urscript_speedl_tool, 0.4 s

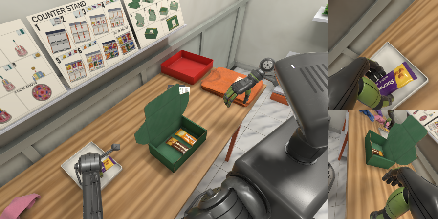R 330 673 717, -10 99 -3, -96 -10 -28, 80, tips 15 -1 124, 21 94 125, 4 94 125, -13 95 122, -28 96 107. L -329 728 397, 0 100 -1, 68 0 -74, 47, tips 16 -15 124, 21 -77 125, 4 -78 125, -12 -76 121, -27 -74 109. Base. Camera 816, -4 70 72, 100 6 0

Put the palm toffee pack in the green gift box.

speedl(in_tool([0.001, 0.000, 0.000, 0.00, 0.00, 0.00]), a=5) # right
rq_move(43) # right
set_thumb([0.000, 0.000, 0.000]) # right
set_index([0.000, 0.000, 0.000]) # right
set_middle([0.000, 0.000, 0.000]) # right
set_ring([0.000, 0.000, 0.000]) # right
set_little([0.000, 0.000, 0.000]) # right
speedl(in_tool([0.094, 0.118, -0.047, -0.01, -0.01, 1.23]), a=5) # left
rq_move(170) # left
set_thumb([0.000, 0.000, 0.000]) # left
set_index([0.000, 0.000, 0.000]) # left
set_middle([0.000, 0.000, 0.000]) # left
set_ring([0.000, 0.000, 0.000]) # left
set_little([0.000, 0.000, 0.000]) # left
set_base([0.000, 0.000, 0.000])
